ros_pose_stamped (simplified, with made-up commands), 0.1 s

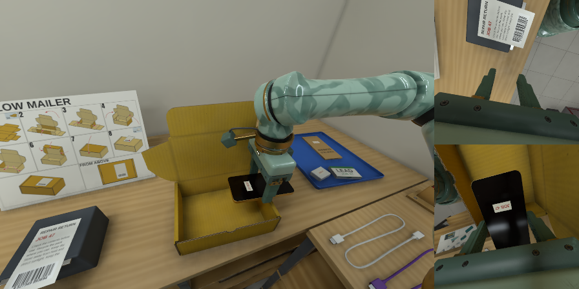R 382 -208 115, 0 0 -100, 98 -18 0, 72. L 384 329 170, 0 -1 -100, -100 0 0, 40. Base. Head -20 37. Camera 204 -30 410, 75 -27 -60, -34 -94 0
right_pose: {position: {x: 0.3823, y: -0.2081, z: 0.1147}, orientation: {x: 0.768, y: 0.640, z: 0.000, w: 0.001}}
right_gripper: {position: 0.0718}
left_pose: {position: {x: 0.3845, y: 0.3292, z: 0.1701}, orientation: {x: 0.707, y: -0.707, z: 0.002, w: 0.003}}
left_gripper: {position: 0.0401}
base: {forward: 0.0000, left: 0.0000, turn_left: 0.000}
head: {pan: -0.349, tilt: 0.649}

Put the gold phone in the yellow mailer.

right_pose: {position: {x: 0.3904, y: -0.1523, z: 0.1133}, orientation: {x: 0.760, y: 0.650, z: 0.003, w: -0.001}}
right_gripper: {position: 0.0683}
left_pose: {position: {x: 0.3844, y: 0.3293, z: 0.1701}, orientation: {x: 0.707, y: -0.708, z: 0.002, w: 0.004}}
head: {pan: -0.346, tilt: 0.649}
